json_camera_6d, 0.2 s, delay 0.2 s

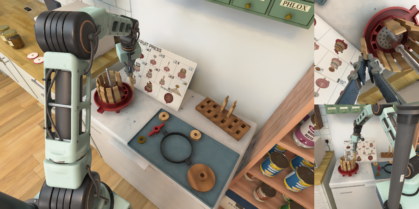R -139 -163 934, -11 45 89, -91 32 -27, 6. Base. Camera 815, 1 -64 -77
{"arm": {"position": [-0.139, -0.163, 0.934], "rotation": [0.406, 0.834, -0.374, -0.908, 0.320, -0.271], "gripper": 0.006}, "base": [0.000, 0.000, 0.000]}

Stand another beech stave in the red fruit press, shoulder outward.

{"arm": {"position": [-0.186, -0.176, 0.946], "rotation": [0.521, 0.787, -0.329, -0.842, 0.410, -0.350], "gripper": 0.000}, "base": [0.000, 0.000, 0.000]}
